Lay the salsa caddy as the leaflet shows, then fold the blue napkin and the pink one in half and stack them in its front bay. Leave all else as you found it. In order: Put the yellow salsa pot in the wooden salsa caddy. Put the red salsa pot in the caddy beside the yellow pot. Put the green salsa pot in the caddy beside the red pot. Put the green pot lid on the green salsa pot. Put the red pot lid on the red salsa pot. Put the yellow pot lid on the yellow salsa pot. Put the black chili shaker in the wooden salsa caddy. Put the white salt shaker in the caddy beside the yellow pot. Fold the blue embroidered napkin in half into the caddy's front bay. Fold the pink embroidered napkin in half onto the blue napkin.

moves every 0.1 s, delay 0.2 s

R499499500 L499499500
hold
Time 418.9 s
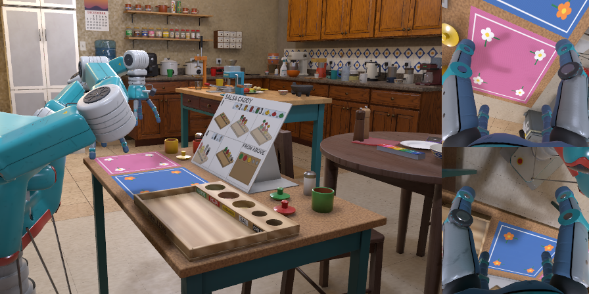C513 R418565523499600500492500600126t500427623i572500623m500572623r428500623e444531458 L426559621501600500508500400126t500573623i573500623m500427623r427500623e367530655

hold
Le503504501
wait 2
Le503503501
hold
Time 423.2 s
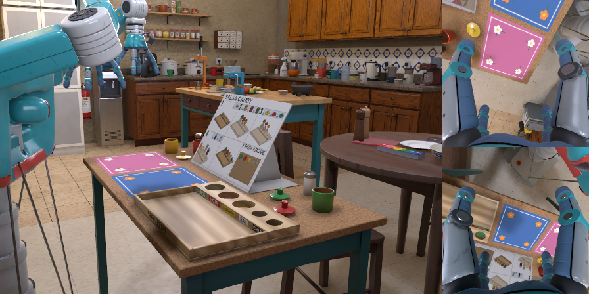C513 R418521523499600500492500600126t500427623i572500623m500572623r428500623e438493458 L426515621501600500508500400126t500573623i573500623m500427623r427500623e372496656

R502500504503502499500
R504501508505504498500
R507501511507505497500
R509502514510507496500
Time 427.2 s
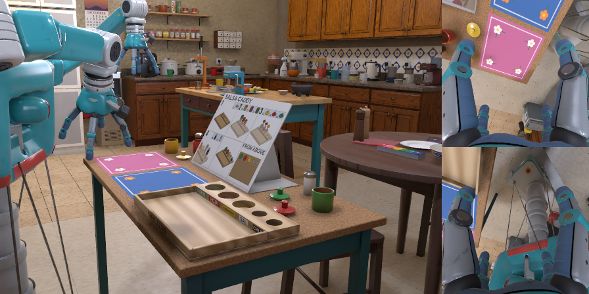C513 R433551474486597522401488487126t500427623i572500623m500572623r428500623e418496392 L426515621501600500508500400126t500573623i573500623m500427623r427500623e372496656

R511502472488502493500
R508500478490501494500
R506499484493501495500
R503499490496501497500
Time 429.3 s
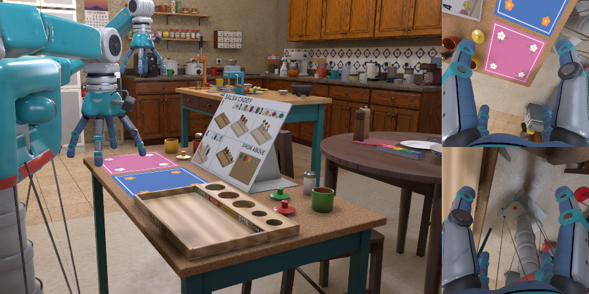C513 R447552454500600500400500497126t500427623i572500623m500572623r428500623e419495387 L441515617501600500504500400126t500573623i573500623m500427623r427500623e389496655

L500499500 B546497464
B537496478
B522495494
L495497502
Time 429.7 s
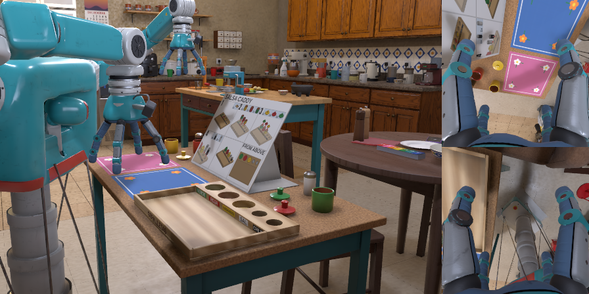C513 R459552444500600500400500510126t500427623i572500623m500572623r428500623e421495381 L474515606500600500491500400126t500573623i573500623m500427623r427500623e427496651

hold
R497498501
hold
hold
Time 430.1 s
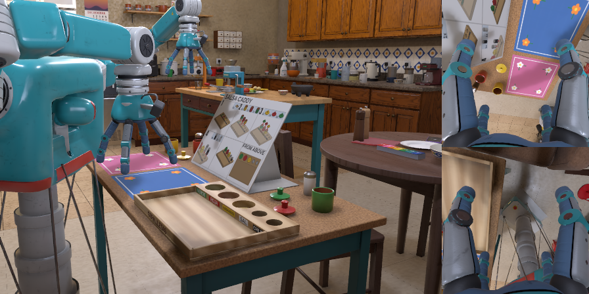C513 R460552445500600500400500508126t500427623i572500623m500572623r428500623e425495381 L473515608501600500492500400126t500573623i573500623m500427623r427500623e427496651

hold
hold
hold
hold
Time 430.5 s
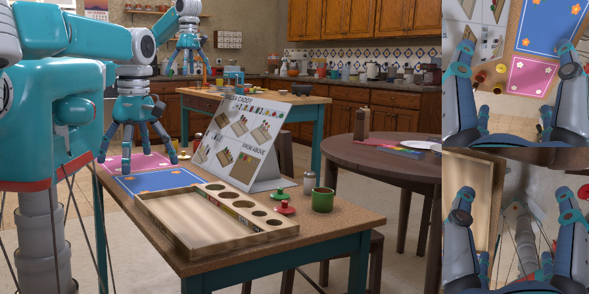C513 R460552445500600500400500508126t500427623i572500623m500572623r428500623e425495381 L473515608501600500492500400126t500573623i573500623m500427623r427500623e426496651

L499499500
L497501503500498500500t500492500i491500500m500509500r509500500 B500500500
L496505508500493500500t500488500i488500500m500512500r512500500
L494511514500489500500t500489500i489500500m500511500r511500500
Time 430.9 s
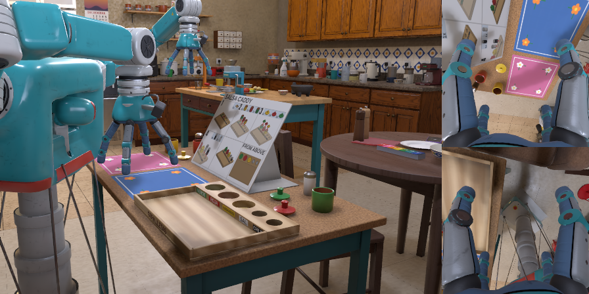C513 R460552445500600500400500508126t500427623i572500623m500572623r428500623e425495381 L473515608500600500493500400126t500571623i571500624m500429624r429500624e425496651

L493516519500487500500t500491499i490500499m500510499r510500499
L492520524500486500500t500494500i489500500m500511500r511500500
L490523528500485500500t500495500i489500500m500511500r511500500
L488525529500485500500t500495500i495500500m500505500r505500500
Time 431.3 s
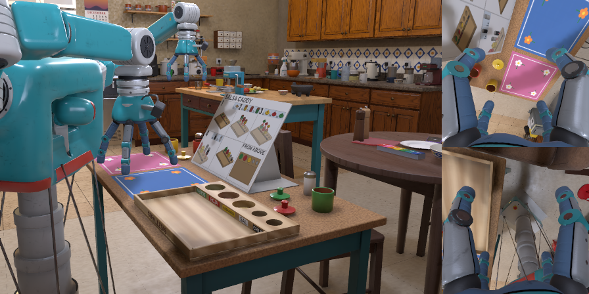C513 R461552445500600500400500508126t500427623i572500623m500572623r428500623e425495381 L470522616500600500512500401099t500557623i556500623m500444623r444500623e415495655

L489525530500484500500t500493500i495500500m500505500r505500500
L489525530500483500500t500499500i498500500m500502500r502500500
L489525529500482500500t500496500i486500499m500514499r514500499
L489525529501482500500t500499500i499500500m500501500r501500500
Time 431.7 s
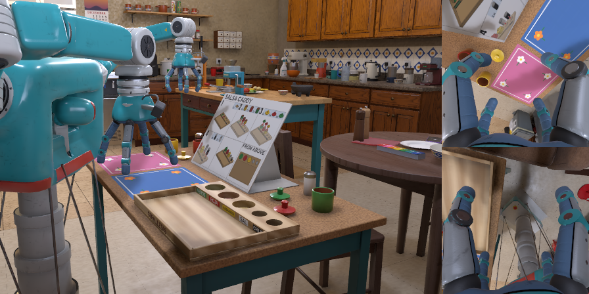C513 R461552445500600500400500508126t500427623i572500623m500572623r428500623e425495381 L466534629500600500535500406087t500551623i549500623m500451623r451500623e399491655

L489525530501482500500t500496500i495500500m500505500r505500500
L489525530500482500500i505500500m500495500r495500500
L490525529500481499500
L490525529500481499500
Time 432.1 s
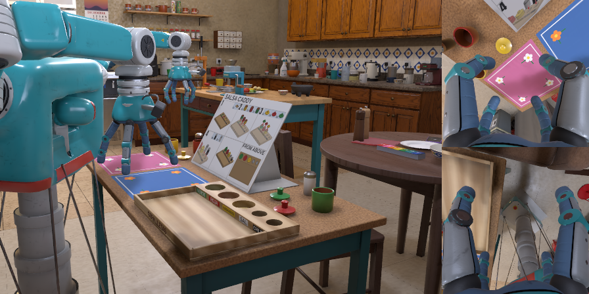C513 R461552445500600500400500508126t500427623i572500623m500572623r428500623e425495381 L462545641500600500559500419079t500548623i544500623m500456623r456500623e391486653

L489525530500482500500
L489525530501483500500e496501500
L489526529501483500500
L490525529500484500500
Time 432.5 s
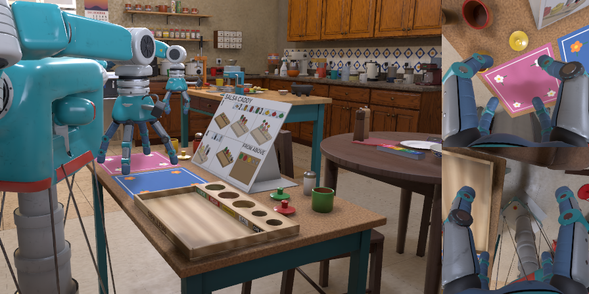C513 R461552445500600500400500508126t500427623i572500623m500572623r428500623e425495381 L457557654500600500579500438081t500548623i547500623m500453623r453500623e387485652

L489525530500484500500
L489526529500485500500
L489526529501487500500
L491524526501489500500
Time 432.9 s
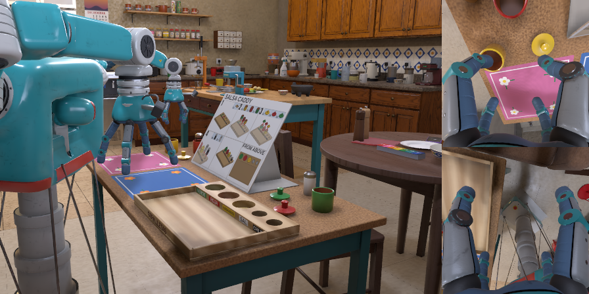C513 R461552445500600500400500508126t500427623i572500623m500572623r428500623e425495381 L453568667500600500591500459082t500548623i547500623m500453623r453500623e388486653

L493521521500491500500
L494516516500494500500
L496512510
L497507505
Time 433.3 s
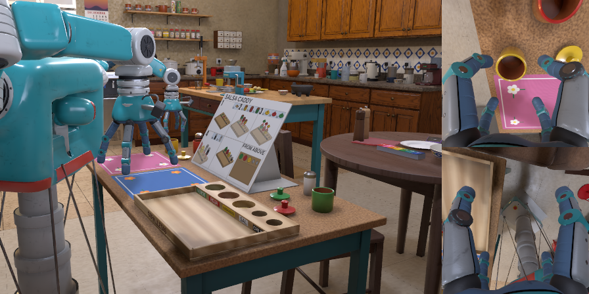C513 R461552445500600500400500508126t500427623i572500623m500572623r428500623e425495381 L450578677500600500596500471082t500548623i547500623m500453623r453500623e391488654

hold
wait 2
L500499500
hold
L500498500
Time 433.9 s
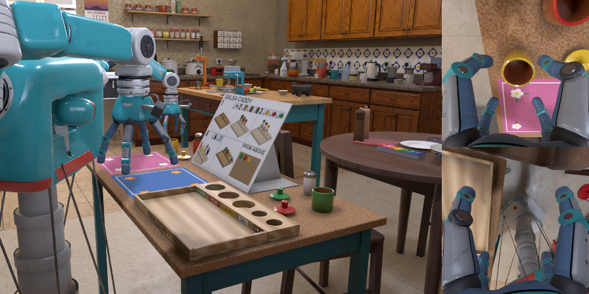C513 R461552445500600500400500508126t500427623i572500623m500572623r428500623e425495381 L449580678500600500596500472082t500548623i547500623m500453623r453500623e392489655

hold
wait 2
L500503499
L500508498
L500514497
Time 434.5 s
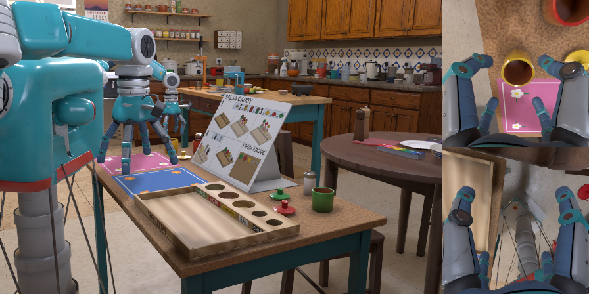C513 R461552445500600500400500508126t500427623i572500623m500572623r428500623e425495381 L449581678500600500596500472082t500548623i547500623m500453623r453500623e392489655

L500516498
L500516499
L499515500
L499512500
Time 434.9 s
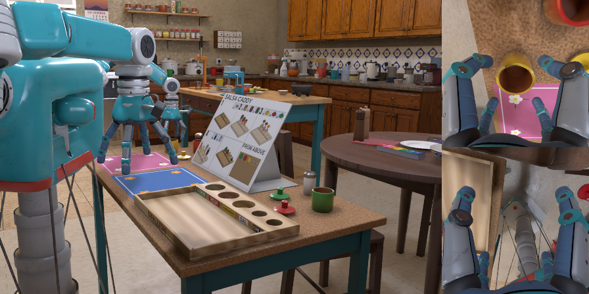C513 R461552445500600500400500508126t500427623i572500623m500572623r428500623e425495381 L450587677500600500596500472082t500548623i547500623m500453623r453500623e395491656

L500508500
hold
L499500500
hold
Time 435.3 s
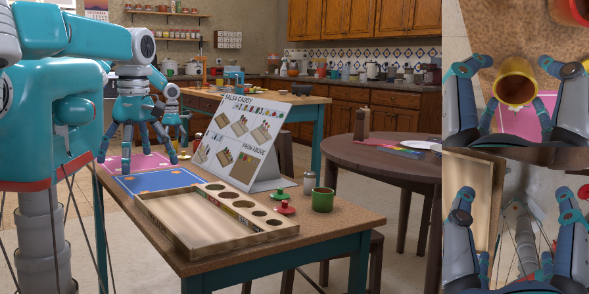C513 R461552445500600500400500508126t500427623i572500623m500572623r428500623e425495381 L450592677500600500596500472082t500548623i547500623m500453623r453500623e397493656

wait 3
Lt500495500i495500500m500505500r505500500
hold
Lt500495500i495500500m500505500r505500500
Lt500495500i495500500m500505500r505500500
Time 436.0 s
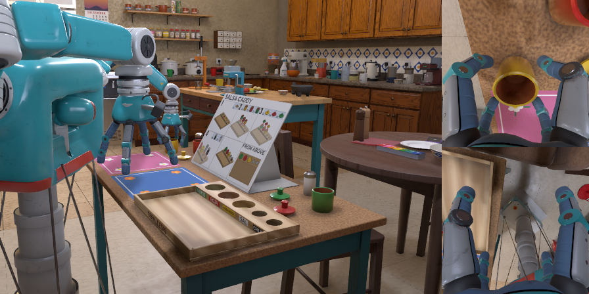C513 R461552445500600500400500508126t500427623i572500623m500572623r428500623e425495381 L450592677500600500596500472075t500544623i544500623m500456623r456500623e397493656

Lt500495500i495500500m500505500r505500500
Lt500495500i495500500m500505500r505500500
Lt500495500i495500500m500505500r505500500
Lt500495500i495500500m500505500r505500500
Lt500494500i495500500m500505500r505500500
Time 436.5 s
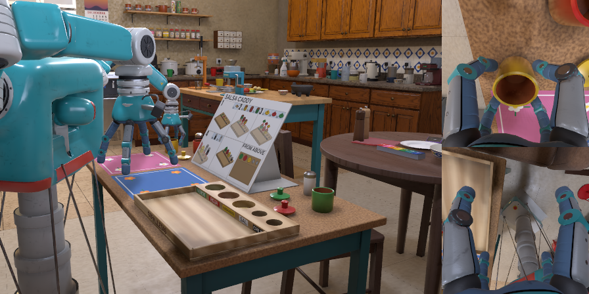C513 R461552445500600500400500508126t500427623i572500623m500572623r428500623e425495381 L450592677500600500596500472063t500538623i538500623m500462623r462500623e397493656

Lt500494500i495500500m500505500r505500500
Lt500499500i495500500m500501500r505500500
Lt500498499i499500500r501500500
Lt500494498i493500498m500508498r507500498
Lt500488497i487500496m500515496r513500496
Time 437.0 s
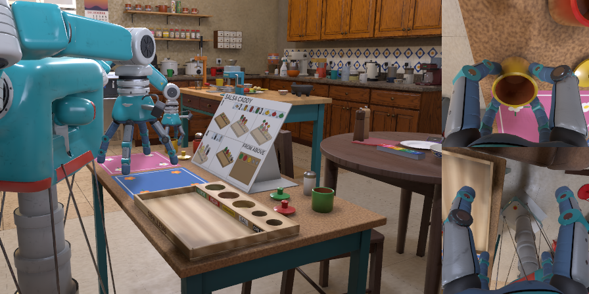C513 R461552445500600500400500508126t500427623i572500623m500572623r428500623e425495381 L450592677500600500596500472054t500533623i533500623m500465623r466500623e397493656

Lt500486496i483500494m500519494r518500494
hold
L500495500i484500495
L500488500
L500479497
L500471493
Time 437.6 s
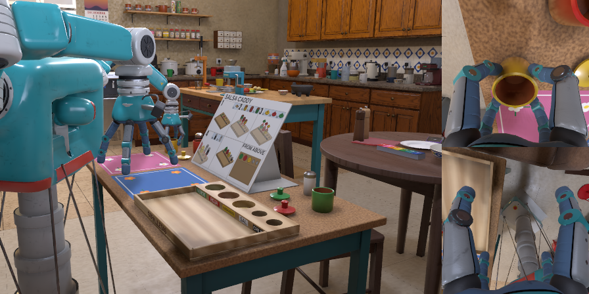C513 R461552445500600500400500508126t500427623i572500623m500572623r428500623e425495381 L450591677500600500596500472053t500532623i532500623m500466623r467500623e396492656

L500472480
L501480462
L502489450e491494497
L504496447
